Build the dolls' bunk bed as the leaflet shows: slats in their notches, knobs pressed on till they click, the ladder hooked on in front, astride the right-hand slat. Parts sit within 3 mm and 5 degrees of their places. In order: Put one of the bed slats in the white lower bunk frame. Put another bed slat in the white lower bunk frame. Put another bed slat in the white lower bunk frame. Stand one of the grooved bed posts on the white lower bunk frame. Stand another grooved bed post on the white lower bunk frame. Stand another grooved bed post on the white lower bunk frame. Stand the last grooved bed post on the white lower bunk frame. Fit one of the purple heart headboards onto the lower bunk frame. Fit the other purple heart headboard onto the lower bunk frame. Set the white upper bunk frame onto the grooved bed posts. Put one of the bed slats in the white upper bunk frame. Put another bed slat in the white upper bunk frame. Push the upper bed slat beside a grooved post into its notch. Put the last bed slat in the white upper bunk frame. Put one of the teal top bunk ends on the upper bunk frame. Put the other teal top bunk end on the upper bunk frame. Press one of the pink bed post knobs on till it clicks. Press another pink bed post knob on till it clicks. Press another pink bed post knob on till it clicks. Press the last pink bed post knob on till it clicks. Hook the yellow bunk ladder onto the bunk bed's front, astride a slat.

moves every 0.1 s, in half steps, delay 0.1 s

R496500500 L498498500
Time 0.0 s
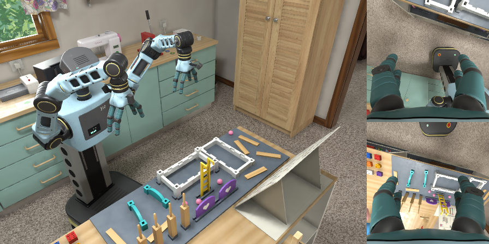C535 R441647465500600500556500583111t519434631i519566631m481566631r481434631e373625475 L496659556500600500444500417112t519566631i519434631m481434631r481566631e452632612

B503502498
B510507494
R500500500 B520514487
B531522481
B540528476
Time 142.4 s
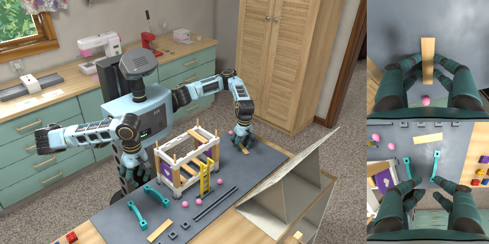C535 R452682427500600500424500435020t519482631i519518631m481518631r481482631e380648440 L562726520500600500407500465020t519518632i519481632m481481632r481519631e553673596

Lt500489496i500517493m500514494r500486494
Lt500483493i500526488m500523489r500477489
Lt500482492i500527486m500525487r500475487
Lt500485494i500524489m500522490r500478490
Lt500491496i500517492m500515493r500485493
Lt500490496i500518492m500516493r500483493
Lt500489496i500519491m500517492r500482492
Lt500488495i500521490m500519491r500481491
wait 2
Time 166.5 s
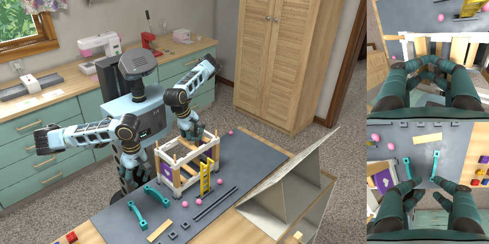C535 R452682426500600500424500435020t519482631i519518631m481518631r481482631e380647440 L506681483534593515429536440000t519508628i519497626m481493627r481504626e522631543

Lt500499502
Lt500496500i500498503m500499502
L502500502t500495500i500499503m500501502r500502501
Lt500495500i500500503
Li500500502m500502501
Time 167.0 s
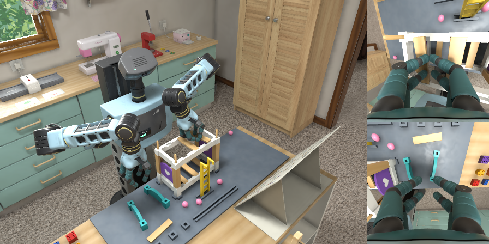C535 R452682426500600500424500435020t519482631i519518631m481518631r481482631e380647440 L505680483535592515429537440000t519509632i519496629m481492630r481515631e521630543

Li500499500m500502500
Lt500489495i500510495m500510495r500489496
Lt500486493i500516492m500515493r500483493
Lt500492497i500509497m500506498r500493498
L500498502498500502500t500498498i500503498m500500499r500501500
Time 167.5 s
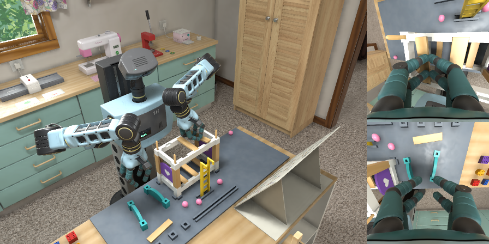C535 R452682427500600500424500435020t519482631i519518631m481518631r481482631e380648440 L506680483535592515429537440000t519506632i519495631m481496629r481509629e521630543

L502488502498500504500t500509499i500491499m500489501r500509501
L508480502494498512500t500516499i500480500m500479502r500516502
L512474502489498524500t500520500i500478501m500479502r500516502
L516478502485496534500i500485501
L520486503481496539500t500507500i500493500
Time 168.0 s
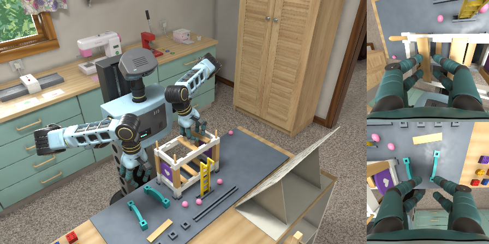C535 R452682426500600500424500435020t519482631i519518631m481518631r481482631e380648440 L506678483530594513428532439025t519521631i519479631m481480631r481522631e523631545

L522494503481496541500
L522500503481496541500t500499500
L516500502485498532500t500499500
L510500502491498520500
hold
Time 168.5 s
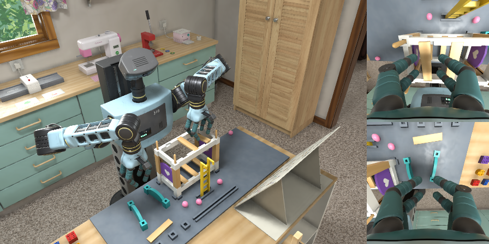C535 R452682426500600500424500435020t519482631i519518631m481518631r481482631e380648440 L510676482504600502424504435038t519527631i519472631m481473631r481527631e534635552

hold
hold
hold
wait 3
L500504504
L500508504
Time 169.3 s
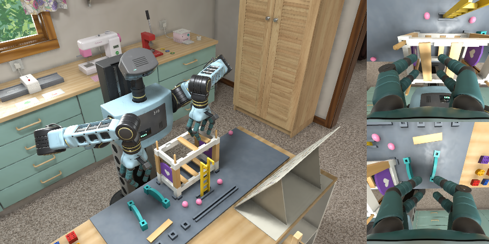C535 R452682426500600500424500435020t519482631i519518631m481518631r481482631e380648440 L510676482500600500425500434038t519527631i519472631m481473631r481527631e535636553

L502512504
L502514504
L502514504
L502516504
L502514502
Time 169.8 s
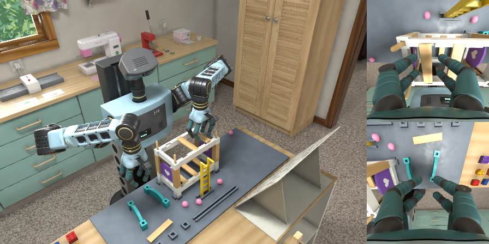C535 R452682426500600500424500435020t519482631i519518631m481518631r481482631e380648440 L510679483500600500425500434038t519527631i519472631m481473631r481527631e536637554

L502514502e500500502
L500514502
L500510502
L498508502
L498504500
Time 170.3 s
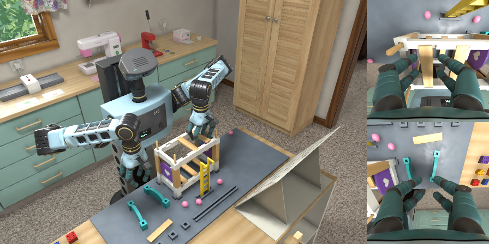C535 R452682426500600500424500435020t519482631i519518631m481518631r481482631e380648440 L510682483500600500425500434038t519527631i519472631m481473631r481527631e536637554

L496502498
L494500498
L492498500
L492498500
L492498502
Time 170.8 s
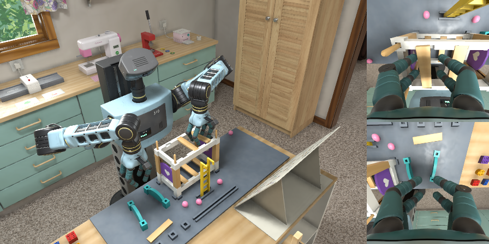C535 R452682426500600500424500435020t519482631i519518631m481518631r481482631e380648440 L510682482500600500425500434038t519527631i519472631m481473631r481527631e536637553

L494500500
L494500502
hold
L496500502
hold
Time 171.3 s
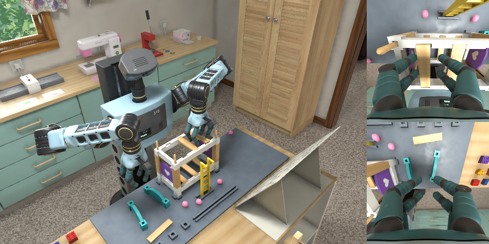C535 R452682426500600500424500435020t519482631i519518631m481518631r481482631e380648440 L508682482500600500425500434038t519527631i519472631m481473631r481527631e536637553

L500498502
L502498504
L504498506
L504498506
L504498506
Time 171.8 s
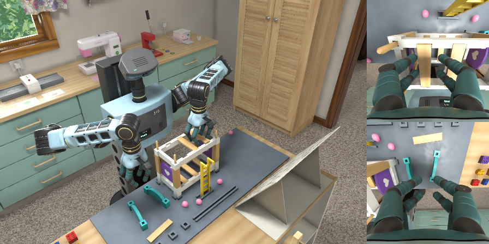C535 R452682426500600500424500435020t519482631i519518631m481518631r481482631e380648440 L509682482500600500425500434038t519527631i519472631m481473631r481527631e536637553

hold
hold
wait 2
L498500500
L496500498
hold
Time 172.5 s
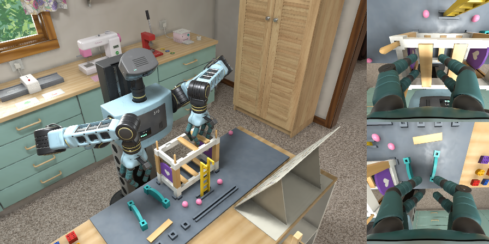C535 R452682427500600500424500435020t519482631i519518631m481518631r481482631e380648440 L509682482500600500425500434038t519527631i519472631m481473631r481527631e536637553

L496500500
L496500502
L496500502
hold
hold
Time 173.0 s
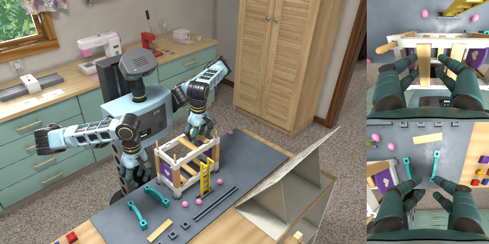C535 R452682426500600500424500435020t519482631i519518631m481518631r481482631e380648440 L508682482500600500425500434038t519527631i519472631m481473631r481527631e536637553

L498500502
hold
L500500504
L504498506
hold
L504498506
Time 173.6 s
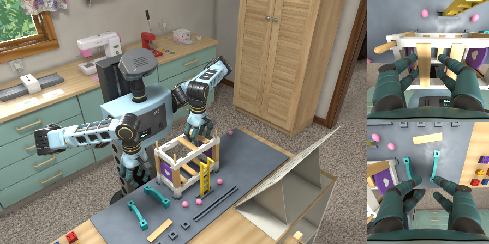C535 R452682426500600500424500435020t519482631i519518631m481518631r481482631e380648440 L508682482500600500425500434038t519527631i519472631m481473631r481527631e536637553

hold
L502498504
hold
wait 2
L502498502t500495500i500505500m500506500r500495500
L504498504
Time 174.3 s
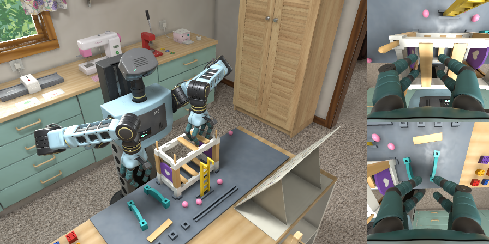C535 R452682426500600500424500435020t519482631i519518631m481518631r481482631e380648440 L509682482500600500425500434038t519527631i519472631m481473631r481527631e536637553

Lt500494500i500505500m500506500r500494500
L504498506498502498500t500494500i500505500m500506500r500494500
Lt500494500i500505500m500506500r500494500
L502498504t500494500i500505500m500506500r500494500
L500498502500500500500t500499500i500505500m500501500r500499500
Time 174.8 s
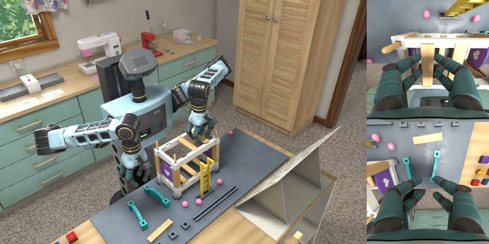C535 R452682426500600500424500435020t519482631i519518631m481518631r481482631e380648440 L509682483501600500424500435023t519518631i519480631m481481632r481519631e536637554

Lt500497498i500504498m500505498r500495498
L500500502t500493497i500509497m500511496r500490496
Lt500490496i500513495m500515494r500486494
Lm500515494r500486495
Li500513495
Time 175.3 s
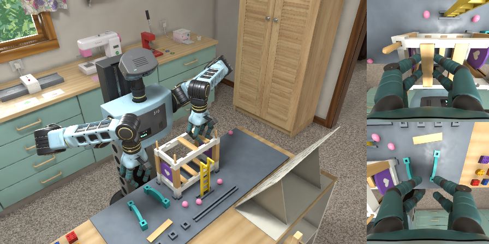C535 R452682426500600500424500435020t519482631i519518631m481518631r481482631e380648440 L510682483501600500424500435019t519517631i519481631m481482631r481517631e536637554

hold
hold
hold
L500498504496502502500
L498498504
L498500504498504502500
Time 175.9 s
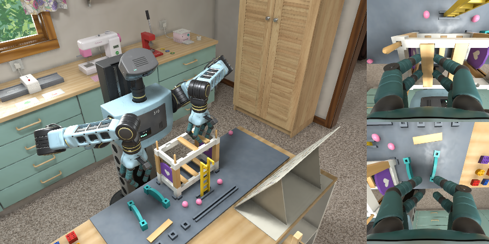C535 R452682426500600500424500435020t519482631i519518631m481518631r481482631e380648440 L510682483500600499424499435019t519516631i519481631m481482631r481517631e536637554

hold
L500502502502502502500
L500502502
L500502502502500502500
L500502502504500502500
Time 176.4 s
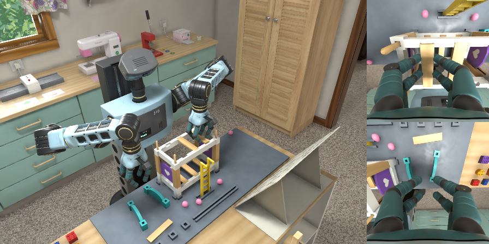C535 R452682426500600500424500435020t519482631i519518631m481518631r481482631e380648440 L509682483499600499423499436019t519516631i519481631m481482631r481517631e537638554

L502502502504500504500
L502504502504500504500
L502504502504500504500
hold
L500502502
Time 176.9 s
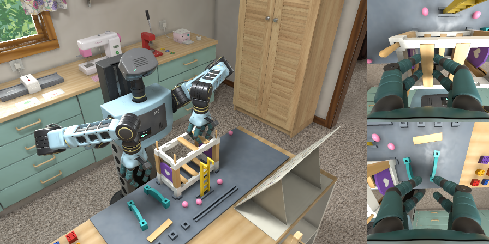C535 R452682426500600500424500435020t519482631i519518631m481518631r481482631e380648440 L510683483496600502423498436019t519516631i519481631m481482631r481517631e537639553

hold
hold
hold
R506506498500512500500t500488500i500512500m500512500r500488500 L500498502t500496499i500507498m500507498r500493498
R512516492500526500500t500485500i500515500m500515500r500484500 Lt500499500i500499500m500500501r500501500
R525532481500552500500i500513500r500487500 Lt500502500i500498500m500498500r500502500
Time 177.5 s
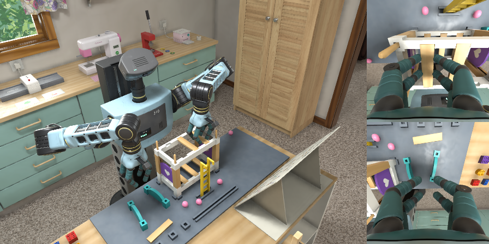C535 R452682426500600500423500436025t519479631i519520631m481521631r481480631e380648440 L509683483496600503423499436019t519517631i519481631m481482631r481517631e537639553

R537546471500574500500 L500496502t500504500i500496500m500496500r500504500
R545558463498594500500e540492493 L500480502t500509500i500492500m500492499r500509500
R551566457498606500500e548494491 L502458504t500508500i500493500r500508500
R553568457498612500500e552506483 L508428514i500496500r500505500
R553570455498614498500 L519410533i500499500m500498500
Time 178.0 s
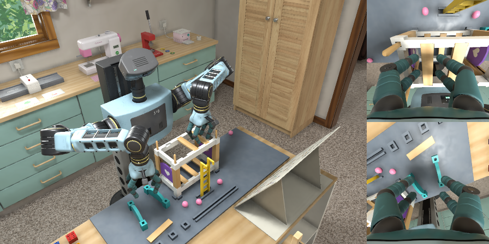C535 R459691420499600500402499480050t519467631i519533631m481533631r481467631e386647439 L510680483496600502423499436035t519525631i519474631m481475631r481525631e537638553

R553570455498612498500e555524476 L540420563498500498500
R551570457496608498500e555526480 L563446598
R545568465496592498500 L585484626498500496500e545522619
R537564475496572498500 L596514643498500496500e550544637
R522550485498546498500 L600538649e550566645
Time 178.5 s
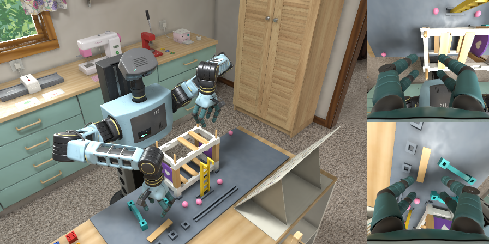C535 R469705411499600501414499551050t519467631i519533631m481533631r481467631e397650435 L518667495497600501423498436038t519527631i519473631m481473631r481527631e539637565

R512536492e512520490 L596554647500500496500e544584641
R504522498e504518492 L583562626500500496500e533586619
R500510500 L563564598e521578593
L538554561
L519540533
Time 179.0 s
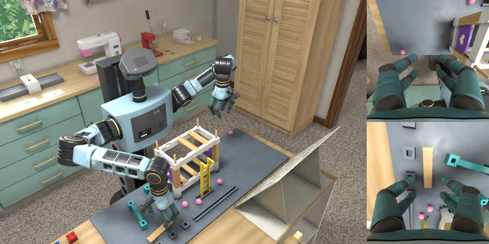C535 R473713409500600500426500568050t519467631i519533631m481533631r481467631e400653433 L536677521499600499423498436038t519527631i519473631m481473631r481527631e548652591

R498500500 L508522514502500498500
hold
hold
hold
hold
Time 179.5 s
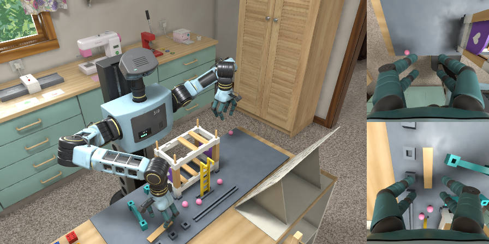C535 R473713409500600500426500568050t519467631i519533631m481533631r481467631e400654433 L539682525500600500423500436038t519527631i519473631m481473631r481527631e548656595

R498516500t500505500i500495500m500495500r500505500
R496534500
R496554500t500505500i500495500m500495500r500505500
R496562500t500505500i500494500m500495500r500505500
R498558500t500505500i500494500m500495500r500505500
R498546500t500505500i500494500m500495500r500505500
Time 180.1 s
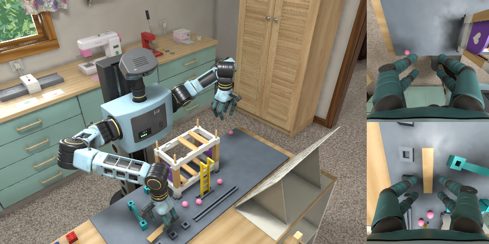C535 R472720409500600500426500567038t519473631i519528631m481528631r481472631e400656432 L539682525500600500423500436038t519527631i519473631m481473631r481527631e548656595

R498530502t500505500i500494500m500495500r500505500
Rt500505500i500494500m500495500r500505500
Rt500505500i500494500m500495500r500505500
Rt500505500i500494500m500495500r500505500
Rt500502500i500499500m500495500r500505500
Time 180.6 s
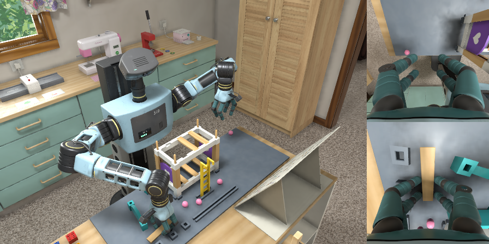C535 R472726409500600500426500568022t519481631i519519631m481521631r481480631e400658431 L539682525500600500423500436038t519527631i519473631m481473631r481527631e548656595

Rt500499500m500495500r500501500
Rt500504498i500492497m500495498r500506498
Rt500511496i500482493m500486494r500515494
Rt500517493i500474488m500477489r500524489
Rt500518493i500473487m500475488r500526488
Rt500513495i500478490m500481492r500521491 L498500500
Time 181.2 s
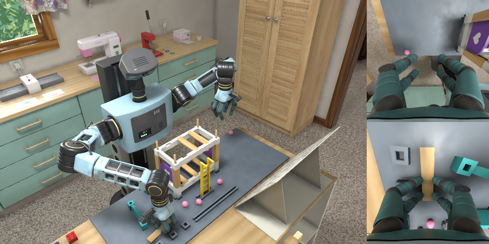C535 R472725409500600500426500568006t519488628i519511629m481511629r481488629e400658431 L539682525500600500423500436038t519527631i519473631m481473631r481527631e548656595

hold
Rt500510496i500482491m500484492r500517492
Ri500481491m500483492r500518492
Rt500511496i500480490m500482491r500519491
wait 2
R498492500
R498474500
R498438504500498500500
R496402512500494500500
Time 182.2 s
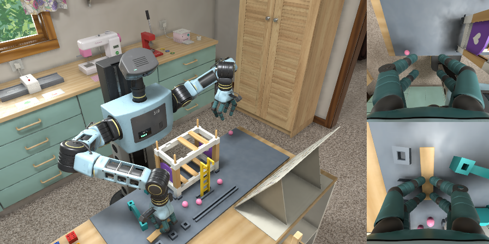C535 R472724409500600500426500568006t518488629i519510629m481511629r481488629e400658431 L539682525500600500423500436038t519527631i519473631m481473631r481527631e548656595

R485374536498478498500
R476364561498460494500
R469358593498440492500
R469356615496424488500
R474356627498414488500
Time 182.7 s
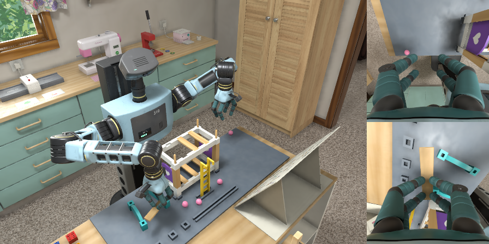C535 R469699419504600499413504550006t518488630i519510629m481511629r481488629e393652435 L539682525500600500423500436038t519527631i519473631m481473631r481527631e548656595

R484356630500410488500
R500356630502408488500e505456526
R514360628504408488500e527452529
R530376627506408488500e545452527
R543400625508408488500e561460524
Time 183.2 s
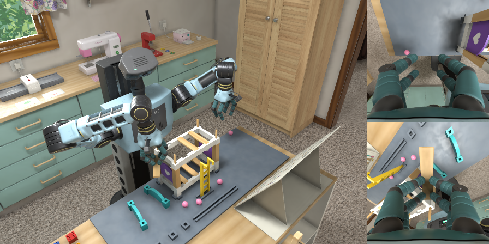C535 R469671444513599503401513491006t518488630i519510629m481511629r481488629e389644440 L539682525500600500423500436038t519527631i519473631m481473631r481527631e548656595

R557440618510410488500e572472514
R563482608510418490500e572488506
R556534584510434492500e556508492
R542576559508454494500e534524483
R523588533506474496500
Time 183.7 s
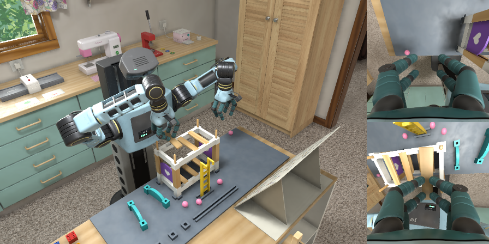C535 R479664465514598515421520442006t518487630i519510629m481511629r481488629e402639443 L539682525500600500423500436038t519527631i519473631m481473631r481527631e548656595

R510578516
R502550506
R498526504500498498500
hold
hold
